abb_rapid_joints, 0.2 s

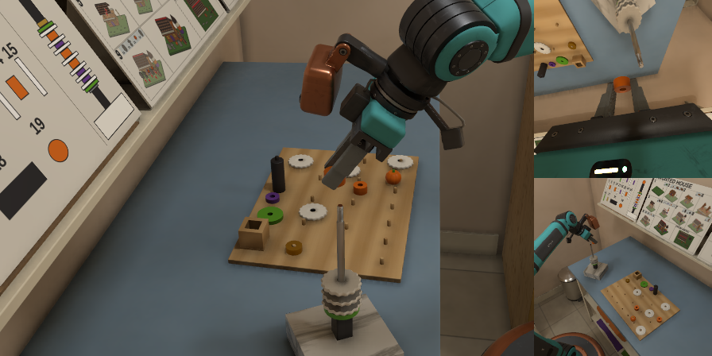R joints -37 -16 103 -21 64 38, 530 262 1113, 57 3 -82, -5 100 0, 26. Camera 423 1002 1564, 22 -83 -52, -97 -22 -7
MoveAbsJ [-36.9,-16.0,103.1,-21.0,64.3,38.3], vmax, fine, tool0;
g_MoveTo 26.2;

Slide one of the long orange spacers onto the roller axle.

MoveAbsJ [-40.7,-14.9,102.3,-22.6,65.3,42.2], vmax, fine, tool0;
g_MoveTo 0.0;
